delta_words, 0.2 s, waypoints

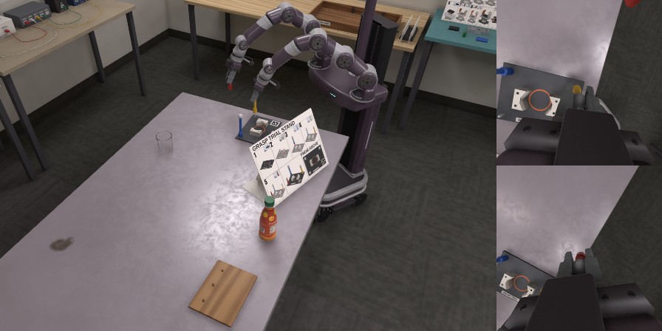R -95 1156 2004, -33 94 -8, -26 0 97, 23. L 45 1207 1897, -33 94 12, 35 0 94, 22. Base. Camera 1341, 1 67 74, 100 -1 0

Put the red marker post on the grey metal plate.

R right 0 tipaway 0 close 23 L right 1 down 6 near 1 tipaway 0 close 22 B500500500
